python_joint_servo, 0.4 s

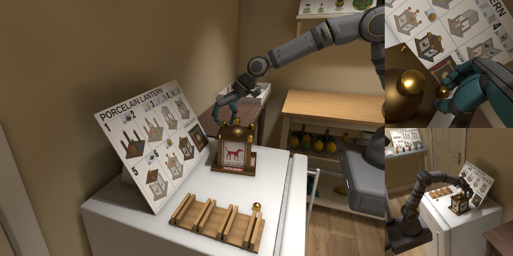R joints 2 21 6 97 10 26 -21, 572 59 136, -1 -2 -100, 96 26 -1, 28, tips 12 19 104, 18 59 105, 3 59 105. Torso joints 542. Base. Camera 344 825 459, 39 -83 -40, -91 -41 -3
arm.servo_j([0.040, 0.373, 0.108, 1.698, 0.180, 0.458, -0.360])
arm.gripper.move(0.028)
arm.move_thumb(0.012, 0.019, 0.104)
arm.move_index(0.018, 0.059, 0.105)
arm.move_middle(0.003, 0.059, 0.105)
torso.move(0.542)
base.move(0.000, 0.000, 0.000)

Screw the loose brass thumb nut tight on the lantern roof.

arm.servo_j([0.421, 0.695, 0.503, 1.294, 0.349, 1.009, -1.381])
arm.move_thumb(0.013, 0.018, 0.104)
